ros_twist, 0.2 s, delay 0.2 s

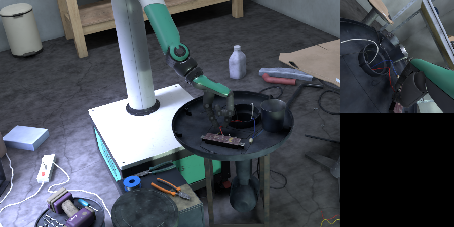R 454 93 493, 37 -17 -91, 60 80 9, 1, tips 21 42 153, 24 74 155, 9 54 93. Camera 1606 -486 1303, -81 29 -51, 39 91 -11

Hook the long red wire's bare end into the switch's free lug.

twist: {linear: {x: 0.003, y: -0.003, z: -0.009}, angular: {x: 0.00, y: 0.00, z: 0.00}}
gripper: {position: 0.002}
thumb: {thumb_x: 0.000, thumb_y: 0.000, thumb_z: 0.000}
index: {index_x: 0.000, index_y: 0.000, index_z: 0.000}
middle: {middle_x: 0.000, middle_y: 0.000, middle_z: 0.000}
